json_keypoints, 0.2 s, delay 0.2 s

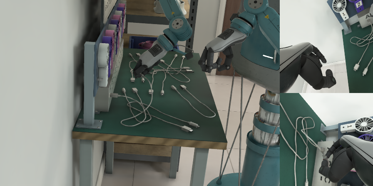R 533 -162 103, 19 -48 -86, 92 38 -1, 1, tips 18 35 106, 19 56 107, 6 45 62. L 446 138 211, 0 0 -100, -100 0 0, 13, tips 18 -27 106, 17 -67 107, 6 -43 75. Base. Camera 1181 1011 605, -45 -80 -39, -88 46 6
{"right": {"points": [509.9, -104.6, 206.1, 523.1, -166.2, 103.4, 542.7, -158.1, 103.2], "thumb": [17.8, 34.5, 106.4], "index": [18.6, 56.4, 107.5], "middle": [6.4, 45.2, 62.0]}, "left": {"points": [446.2, 137.8, 330.9, 429.5, 137.8, 210.9, 462.9, 137.8, 210.9], "thumb": [17.8, -26.7, 106.1], "index": [17.4, -66.8, 107.4], "middle": [6.2, -43.4, 74.5]}, "base": [0.0, 0.0, 0.000]}

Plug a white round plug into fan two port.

{"right": {"points": [528.8, -96.4, 218.5, 560.0, -150.4, 115.5, 575.4, -137.7, 115.4], "thumb": [19.8, 47.6, 99.4], "index": [20.6, 45.5, 100.6], "middle": [6.4, 45.2, 61.7]}, "left": {"points": [446.0, 138.0, 330.4, 429.2, 138.0, 210.4, 462.6, 138.0, 210.4], "thumb": [17.4, -27.1, 106.1], "middle": [6.2, -43.7, 74.3]}}
